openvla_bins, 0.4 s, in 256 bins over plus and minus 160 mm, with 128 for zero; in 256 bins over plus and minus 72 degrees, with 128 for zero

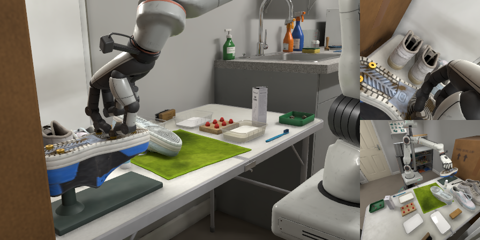R -143 30 775, 0 96 27, -72 -19 66, 0, tips 24 49 155, 32 80 157, 9 63 95, -14 59 84, -31 58 76. Base. Camera 1072, -3 -97 -24

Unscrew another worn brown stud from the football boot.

127 129 128 126 82 115 0 129 125 130 127 131 130 128 129 126 128 129 126 128 130 125 128 128 128
